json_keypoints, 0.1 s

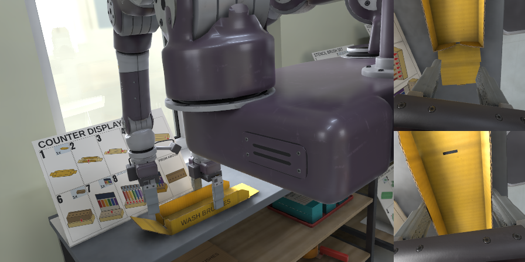R 475 -65 35, 1 0 -100, -100 4 -1, 94. L 482 111 88, 0 0 -100, -95 31 0, 60. Base. Camera -239 431 502, 79 -54 -29, -59 -80 -11
{"right": {"points": [473.5, -65.3, 155.3, 531.8, -67.2, 35.9, 417.9, -62.8, 34.7]}, "left": {"points": [482.0, 111.0, 207.8, 444.2, 123.8, 87.8, 520.1, 98.6, 87.8]}, "base": [0.0, 0.0, 0.000]}

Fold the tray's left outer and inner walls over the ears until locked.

{"right": {"points": [473.6, -65.3, 155.4, 531.8, -67.1, 36.0, 417.9, -62.7, 34.8]}, "left": {"points": [480.2, 109.2, 207.9, 447.6, 132.5, 88.0, 512.9, 86.2, 87.9]}, "base": [0.1, 0.1, 0.000]}
